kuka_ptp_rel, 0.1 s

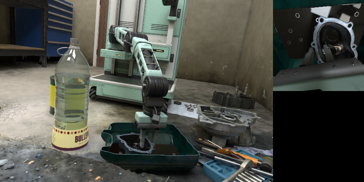R joints -33 91 -3 31 4 58 -1, 805 241 42, -1 0 -100, 52 -85 0, 34. Torso joints 40. Camera 1475 327 390, -95 -22 -22, -24 96 11

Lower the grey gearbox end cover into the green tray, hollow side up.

PTP_REL {A1 -0.08, A2 -2.48, A3 0.03, A4 2.67, A5 -0.04, A6 -0.19, A7 -0.05}
